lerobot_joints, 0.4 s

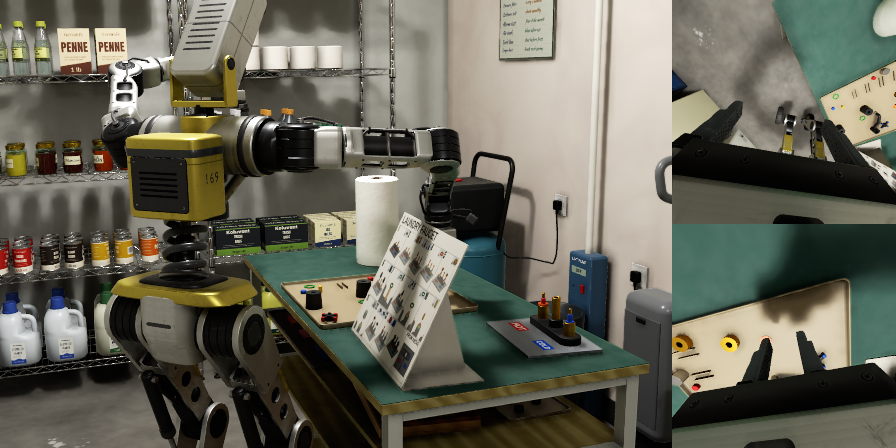R joints 87 54 -113 78 -88 63 73, 487 -371 76, 2 -2 -100, -74 -67 0, 35. L joints 125 38 -113 71 -64 99 -149, 511 264 409, 0 0 -100, 2 -100 0, 110. Torso joints 389. Base. Camera -1357 -988 581, 88 43 -19, 44 -90 -2
{"right_j1.pos": 86.6, "right_j2.pos": 54.3, "right_j3.pos": -113.4, "right_j4.pos": 78.5, "right_j5.pos": -88.2, "right_j6.pos": 63.5, "right_j7.pos": 72.5, "right_grip.pos": 32, "left_j1.pos": 125.3, "left_j2.pos": 37.5, "left_j3.pos": -113.0, "left_j4.pos": 70.9, "left_j5.pos": -64.2, "left_j6.pos": 98.9, "left_j7.pos": -148.8, "left_grip.pos": 100, "t1.pos": 389.0, "forward.pos": 0.0, "left.pos": 0.0, "turn_left.pos": 0.0}

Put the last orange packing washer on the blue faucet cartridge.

{"right_j1.pos": 81.8, "right_j2.pos": 45.3, "right_j3.pos": -114.3, "right_j4.pos": 72.2, "right_j5.pos": -88.1, "right_j6.pos": 59.1, "right_j7.pos": 78.2, "right_grip.pos": 32, "left_j1.pos": 125.3, "left_j2.pos": 37.6, "left_j3.pos": -112.9, "left_j4.pos": 71.0, "left_j5.pos": -64.1, "left_j6.pos": 98.9, "left_j7.pos": -148.7, "left_grip.pos": 100, "t1.pos": 388.9, "forward.pos": 0.0, "left.pos": 0.0, "turn_left.pos": 0.0}
